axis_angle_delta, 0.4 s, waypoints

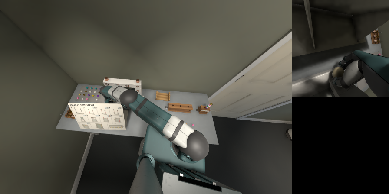R 353 589 75, 49 -27 -83, -51 68 -53, 29, tips 16 23 124, 23 67 125, 4 68 125. Base. Head 12 62. Camera 3 187 949, 46 10 -88, 22 -98 0

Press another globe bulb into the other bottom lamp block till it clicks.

position: 1.1 0.1 -0.1; rotation: -0.13 0.05 -0.99 1.0; gripper: 1.4; thumb: 0.3 3.2 -1.1; index: -0.2 -2.1 -0.7; middle: 0.1 -1.2 -0.4
base: 0.0 0.0 0.1
